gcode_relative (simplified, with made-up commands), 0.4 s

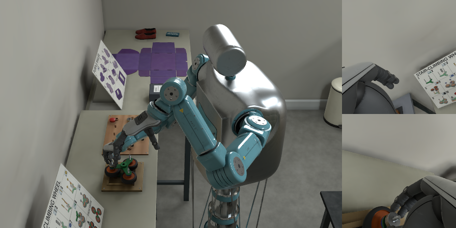R 473 -220 81, 0 0 -100, 42 -91 0, 23, tips 13 27 124, 24 65 125, 6 66 125. L 464 328 592, 0 0 -100, -100 0 0, 96, tips 15 12 123, 21 -106 124, 4 -106 125. Base. Camera 668 1327 1437, -24 -78 -58, -96 29 0

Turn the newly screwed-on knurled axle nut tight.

T1 G91 G1 X-21.6 Y-53.7 Z19.5 A0.0 B-0.2 C6.1 S33.5
T1 M100 (thumb) 0.5 -4.3 0.1
T1 M100 (index) 0.1 2.9 0.0
T1 M100 (middle) 0.0 4.7 0.0
